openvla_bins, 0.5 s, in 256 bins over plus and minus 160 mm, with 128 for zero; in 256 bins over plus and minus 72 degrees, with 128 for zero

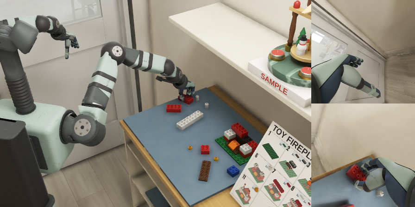R 136 -28 1728, 5 80 60, 66 -48 58, 27, tips 13 20 104, 20 60 105, 5 59 105, -8 34 53. L -374 -233 1706, 5 79 60, -28 59 -76, 81, tips 13 10 103, 18 -89 104, 3 -89 105, -11 -90 102. Base. Camera 1063, -5 -79 -61

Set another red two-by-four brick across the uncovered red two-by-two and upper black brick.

147 123 85 129 131 130 37 129 129 128 128 126 128 128 126 128 128 128 126 128 128 128 128 128 128 255 128 128 128 128 128 128 128 128 128 128 128 128 128 128 128
